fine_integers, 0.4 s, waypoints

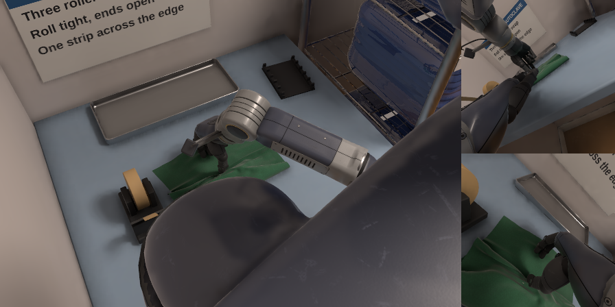R 512 52 867, -7 0 -100, 99 13 -7, 43, tips 15 20 124, 24 80 125, 6 76 125, -10 40 66, -21 39 60. L 322 28 837, 44 4 -90, -89 -9 -44, 29, tips 55 -104 74, 27 -144 97, 5 -153 102, -18 -145 98, -40 -123 85. Base. Camera -54 265 1643, 57 -25 -78, -44 -90 -3
51190,5220,86682,-20353,-23215,789,4293,1480,1972,12419,2379,7974,12494,623,7555,12510,-968,4014,6586,-2122,3908,5973,32155,2815,83660,-20545,18606,-4311,2924,5530,-10409,7440,2666,-14365,9690,468,-15300,10240,-1785,-14470,9784,-4015,-12297,8477,0,0,0

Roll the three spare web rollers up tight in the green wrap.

50475,5128,86682,-20354,-23219,790,5989,1471,1041,12426,2373,8814,12492,624,8457,12503,-984,3982,6634,-2091,3906,6021,32216,2743,83613,-20596,18667,-4221,2823,5530,-10325,7455,2666,-14302,9635,461,-15297,10245,-1776,-14462,9707,-3997,-12229,8566,-52,-26,0
